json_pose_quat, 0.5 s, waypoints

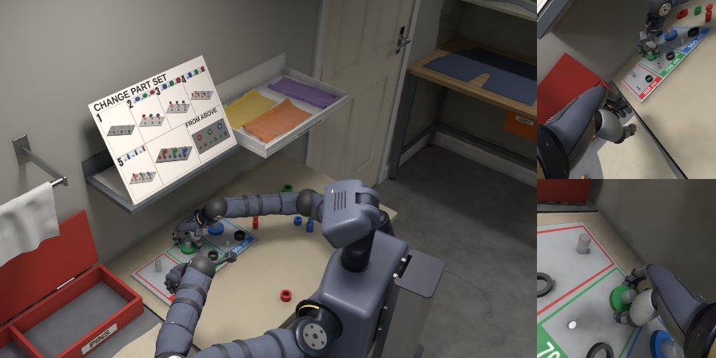R 669 -127 27, 0 0 -100, 99 16 0, 48, tips 15 14 125, 24 77 125, 6 77 126, -10 43 56, -22 41 51. L 459 150 189, 0 0 -100, -91 42 0, 21, tips 16 -29 124, 21 -65 125, 4 -64 125, -13 -65 122, -27 -67 109. Base. Camera -209 986 1431, 36 -70 -62, -87 -49 4
{"right": {"position": [0.669, -0.127, 0.027], "rotation": [0.001, -0.650, -0.760, -0.002], "gripper": 0.048, "thumb": [0.015, 0.014, 0.125], "index": [0.024, 0.077, 0.125], "middle": [0.006, 0.077, 0.126], "ring": [-0.010, 0.043, 0.056], "little": [-0.022, 0.041, 0.051]}, "left": {"position": [0.459, 0.150, 0.189], "rotation": [0.000, -0.537, 0.844, 0.000], "gripper": 0.021, "thumb": [0.016, -0.029, 0.124], "index": [0.021, -0.065, 0.125], "middle": [0.004, -0.064, 0.125], "ring": [-0.013, -0.065, 0.122], "little": [-0.027, -0.067, 0.109]}, "base": [0.000, 0.000, 0.000]}

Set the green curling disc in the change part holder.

{"right": {"rotation": [0.000, -0.650, -0.760, 0.002], "gripper": 0.065, "thumb": [0.015, 0.004, 0.125], "index": [0.024, 0.086, 0.125], "middle": [0.006, 0.088, 0.126], "ring": [-0.010, 0.042, 0.058], "little": [-0.021, 0.041, 0.051]}, "left": {"thumb": [0.015, -0.029, 0.124], "middle": [0.004, -0.065, 0.125], "little": [-0.028, -0.068, 0.109]}}
